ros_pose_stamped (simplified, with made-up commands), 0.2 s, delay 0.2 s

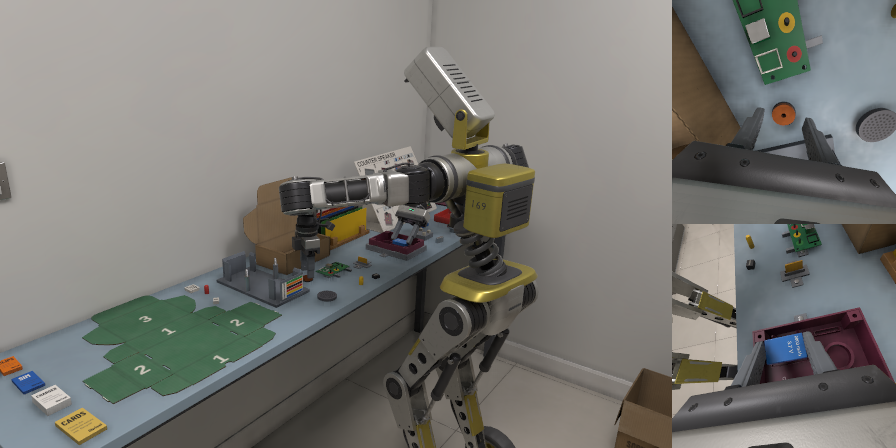R 363 -84 55, -14 69 -71, 98 19 0, 53. L 392 307 33, 0 0 -100, -95 32 0, 54. Base. Camera -900 1265 727, 73 -61 -32, -64 -77 0
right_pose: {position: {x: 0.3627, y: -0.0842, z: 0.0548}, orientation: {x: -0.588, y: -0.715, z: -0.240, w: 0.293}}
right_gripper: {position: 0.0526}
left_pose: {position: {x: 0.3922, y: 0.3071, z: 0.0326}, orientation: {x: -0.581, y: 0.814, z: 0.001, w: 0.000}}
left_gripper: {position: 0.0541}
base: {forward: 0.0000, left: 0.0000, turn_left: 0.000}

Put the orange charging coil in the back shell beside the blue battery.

right_pose: {position: {x: 0.3624, y: -0.0835, z: 0.0318}, orientation: {x: -0.588, y: -0.715, z: -0.241, w: 0.293}}
right_gripper: {position: 0.0426}
left_pose: {position: {x: 0.3926, y: 0.3062, z: 0.0159}, orientation: {x: -0.581, y: 0.814, z: -0.002, w: 0.001}}
base: {forward: -0.0003, left: 0.0000, turn_left: 0.000}
